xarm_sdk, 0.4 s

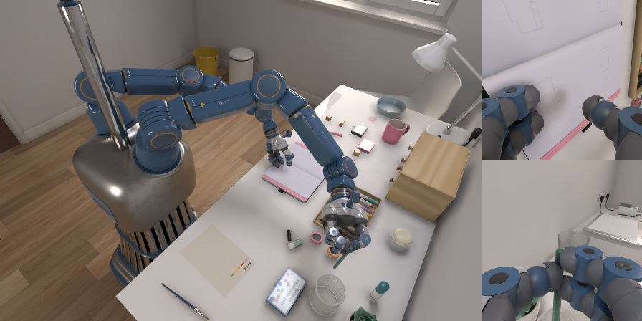R 77 -769 271, -85 -51 -12, -51 86 0, 0, tips 0 -11 108, 15 8 111, -15 7 111. L 418 -404 48, -11 -60 -79, -15 -78 61, 36, tips 0 30 116, 15 -29 117, -15 -29 117. Camera -336 -767 886, 55 43 -72, 62 -78 1
right.set_servo_cartesian([76.8, -768.8, 271.3, 179.0, -83.1, -148.1])
right.set_gripper_position(0)
right.move_thumb(0.0, -10.8, 107.7)
right.move_index(15.4, 7.8, 111.4)
right.move_middle(-15.3, 7.3, 111.4)
left.set_servo_cartesian([418.2, -403.7, 48.1, 142.2, -0.2, -10.5])
left.set_gripper_position(269)
left.move_thumb(0.0, 30.3, 116.0)
left.move_index(15.1, -28.5, 117.2)
left.move_middle(-14.6, -28.5, 117.5)

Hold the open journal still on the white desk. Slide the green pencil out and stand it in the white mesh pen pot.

right.set_servo_cartesian([56.8, -779.8, 272.3, 179.0, -83.1, -147.6])
right.move_thumb(0.0, -5.1, 103.4)
right.move_index(15.3, 3.0, 107.6)
right.move_middle(-15.4, 1.5, 107.2)
left.set_servo_cartesian([416.8, -404.0, 46.7, 142.1, 0.0, -10.5])
left.set_gripper_position(281)
left.move_thumb(0.0, 30.7, 115.4)
left.move_index(14.6, -29.2, 117.3)
left.move_middle(-16.3, -30.4, 118.2)
